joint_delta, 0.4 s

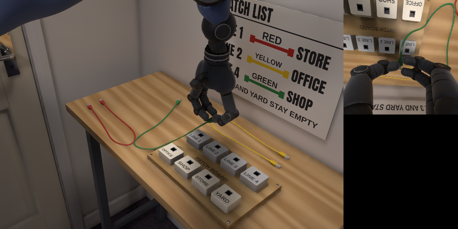R joints -5 114 -16 106 -60 15 57, 549 -763 98, 6 -2 -100, 62 79 3, 4, tips 0 -14 159, 15 13 160, -15 11 161. Torso joints 655. Base. Camera -202 -790 605, 82 15 -55, 19 -98 1

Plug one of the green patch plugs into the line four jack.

R612534343529523523468497t500507496i500494497m500495498 B500500500
